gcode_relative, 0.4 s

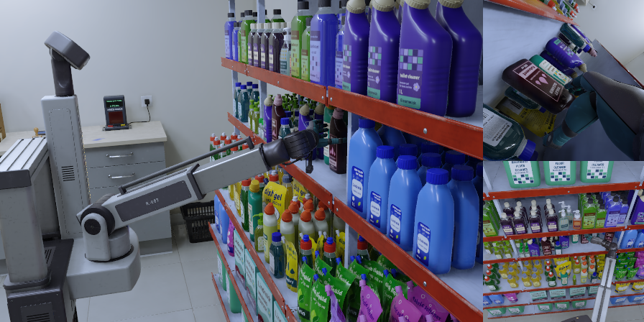R 814 -111 464, 99 16 -3, -16 99 0, 93, tips 15 -12 122, 21 105 118, 4 107 122, -12 108 119, -28 105 96. Base. Camera 167 -1565 832, 21 94 -27, 97 -23 -4

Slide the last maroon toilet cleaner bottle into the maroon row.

G91 G1 X-12.6 Y-57.9 Z-0.6 A0.2 B-1.1 C-14.6 S93.0
M100 (ring) -0.1 0.6 -0.9
M100 (little) 0.0 0.1 0.9
